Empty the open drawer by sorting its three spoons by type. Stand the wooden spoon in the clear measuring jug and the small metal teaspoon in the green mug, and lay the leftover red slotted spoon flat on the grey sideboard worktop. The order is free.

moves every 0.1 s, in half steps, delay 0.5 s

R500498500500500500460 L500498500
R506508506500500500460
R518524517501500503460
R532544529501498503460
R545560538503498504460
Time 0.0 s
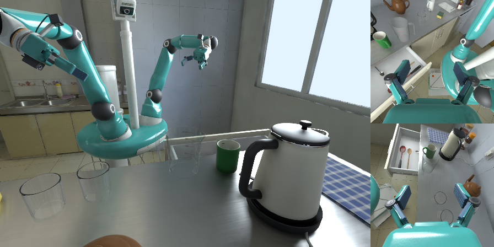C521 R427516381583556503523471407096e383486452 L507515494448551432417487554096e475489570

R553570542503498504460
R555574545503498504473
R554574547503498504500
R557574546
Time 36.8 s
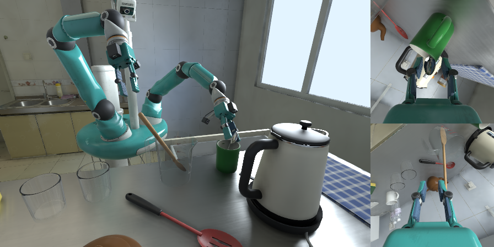C521 R458526387528584453593465492028e378488446 L543570398514560421571550550045e499521505

L491472538
L485468549
L482466559
L477464569
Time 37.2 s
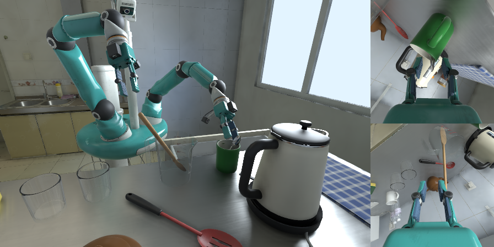C521 R458526387528584453593465492028e378488446 L542569400514560421571550550045e499519507

L470466577
L465474574
L465484565502502501500
L473492547
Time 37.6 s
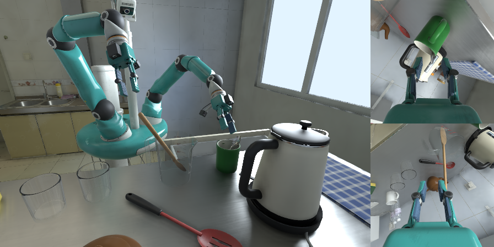C521 R458526387528584453593465492028e378488446 L540563410514559421571550550045e497510516

L481496531
L491498516
hold
hold
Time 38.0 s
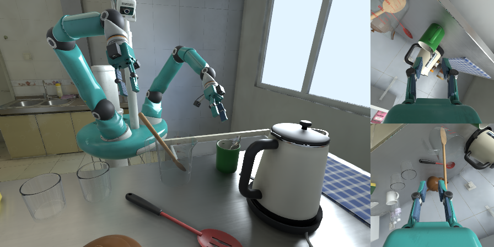C521 R458526388528584453593465492028e378488446 L533558425514560421571550550045e492499531

hold
hold
hold
hold
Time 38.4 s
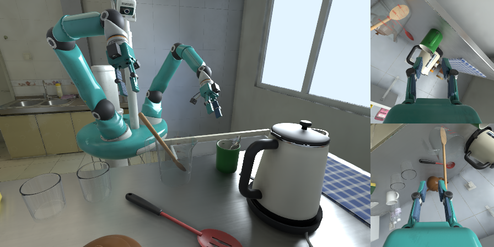C521 R458526387528584453593465492028e378488446 L531557430514560421571550550045e491497535

hold
hold
hold
hold
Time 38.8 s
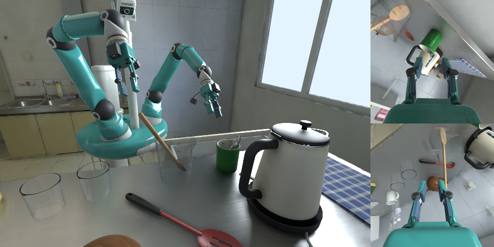C521 R458526387528584453593465492028e378488446 L531557429514560421571550550045e491497535

hold
hold
hold
hold
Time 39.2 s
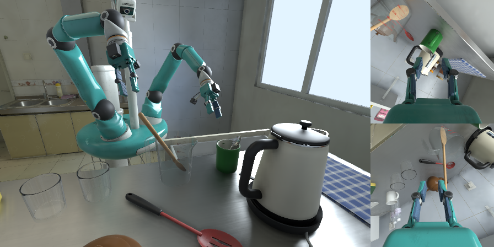C521 R458526387528584453593465492028e378488446 L531557429513560421571550550045e491497535

done
